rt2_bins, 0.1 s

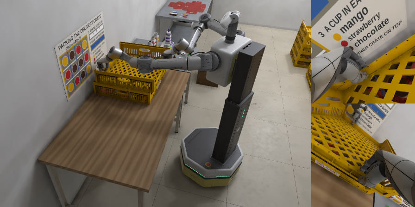R 557 44 926, 7 4 -100, 90 43 8, 6, tips 16 37 134, 26 59 136, 6 59 135, -11 46 60. L 867 464 913, 7 4 -100, -90 -42 -8, 6, tips 17 -39 134, 26 -61 135, 8 -61 136, -11 -47 60. Base. Camera -610 1545 2032, 50 -59 -63, -75 -66 2

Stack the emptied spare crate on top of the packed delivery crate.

0 128 128 128 128 128 128 255 128 128 128 128 128 128 128 128 128 128 128 128 128 128 126 128 128 128 255 127 139 133 129 124 129 129 122 130 128 128 128 128 128 128
